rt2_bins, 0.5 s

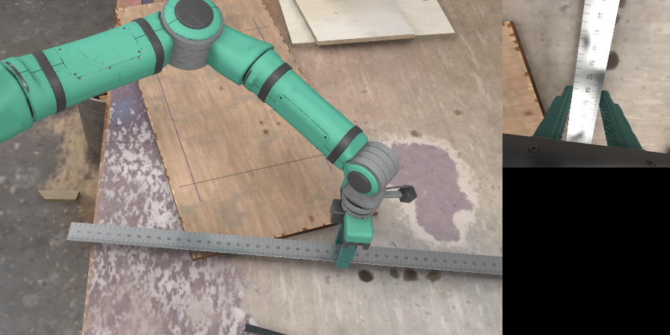R 91 -658 841, 4 1 -100, -99 12 -3, 42. Camera -576 -374 1923, 63 -8 -77, -7 -100 5

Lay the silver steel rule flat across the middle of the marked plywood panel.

0 194 155 142 127 132 85 192
